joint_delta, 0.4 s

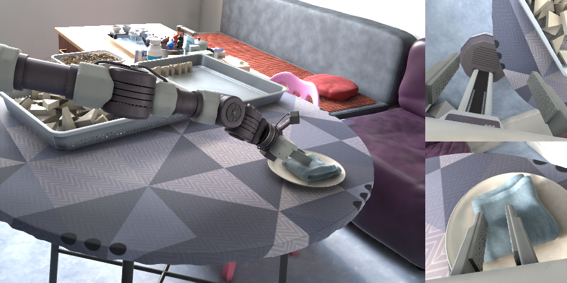R joints 62 74 -82 33 -17 -9 -71, 468 -929 786, 46 -73 -51, -85 -53 0, 28. L joints 157 2 -124 111 -34 53 -155, 378 -14 1018, 0 0 -100, 0 -100 0, 104. Torso joints 556. Camera -692 -863 1347, 89 14 -43, 20 -98 10

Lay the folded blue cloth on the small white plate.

R490479499458514523500488
